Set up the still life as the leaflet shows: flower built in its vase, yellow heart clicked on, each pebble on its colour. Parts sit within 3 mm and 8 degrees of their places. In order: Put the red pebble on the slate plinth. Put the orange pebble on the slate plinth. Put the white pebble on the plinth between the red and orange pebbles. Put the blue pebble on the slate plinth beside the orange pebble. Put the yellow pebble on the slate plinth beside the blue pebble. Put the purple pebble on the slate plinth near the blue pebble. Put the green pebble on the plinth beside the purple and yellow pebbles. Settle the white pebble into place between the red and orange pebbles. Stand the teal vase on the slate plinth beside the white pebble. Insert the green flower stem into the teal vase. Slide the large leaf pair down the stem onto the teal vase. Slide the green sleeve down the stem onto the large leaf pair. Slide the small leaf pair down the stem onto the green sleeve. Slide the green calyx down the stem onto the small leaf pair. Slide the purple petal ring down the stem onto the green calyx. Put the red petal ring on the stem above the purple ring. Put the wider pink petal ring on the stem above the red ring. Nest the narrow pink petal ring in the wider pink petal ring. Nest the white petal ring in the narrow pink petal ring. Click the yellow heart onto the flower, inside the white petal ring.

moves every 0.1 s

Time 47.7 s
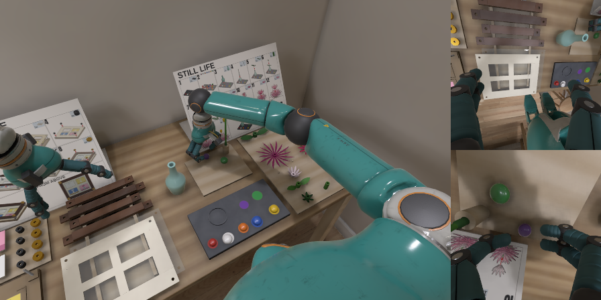C548 R481679404501600500431500428039t500471630i512527631m488527630e547616372 L417620327520597514585476546126t500575645i512426647m488426647e397583247

hold
hold
hold
R500507499t500506500i500496500m500496500
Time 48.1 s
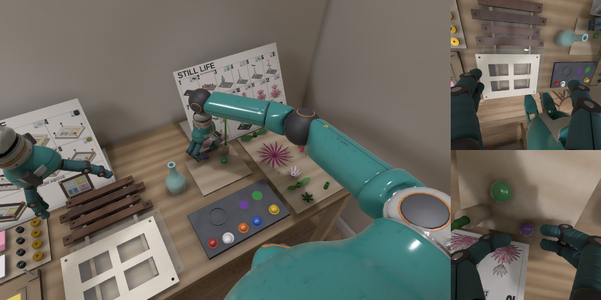C548 R481679405501600500431501428039t500471630i512527631m488527630e547616371 L417620327520597514585475546126t500575645i512426647m488426647e397583247

R499513499500501501500t500507500i500495500m500495500
R499515499i500495500
R500512500i500495500m500495500
R500508499i500495500m500495500
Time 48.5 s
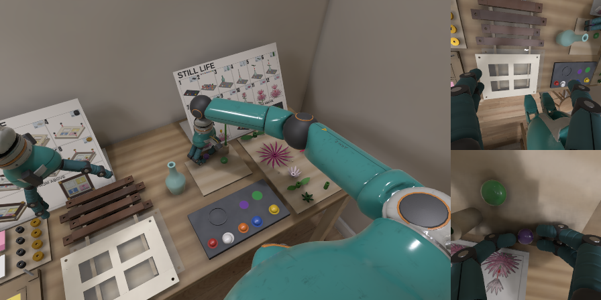C548 R481685405500600500430500428027t500478630i512521631m488522630e547619371 L417620327520597514585475546126t500575645i512426647m488426647e397583247

Rt500501500i500495500m500495500
Rt500502500i500495500m500495500
Rt500503500i500495500m500495500
Rt500504500i500495500m500495500
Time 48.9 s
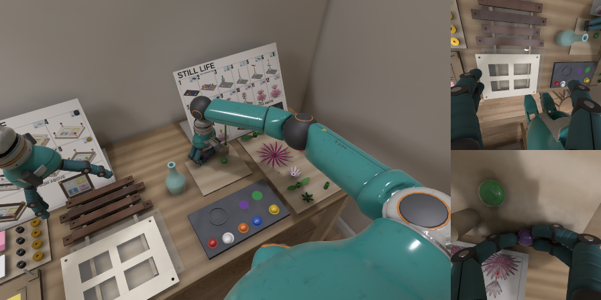C548 R481685404500600500430500428019t500480630i512516631m488516630e547619371 L417620327520597514585475546126t500575645i512426647m488426647e397583247

Rt500504500i500495500m500495500
Rt500504500i500495500m500495500
Rt500500499i500499499m500499500
Rt500502498i500498499m500499499
Rt500504497i500497498m500498498
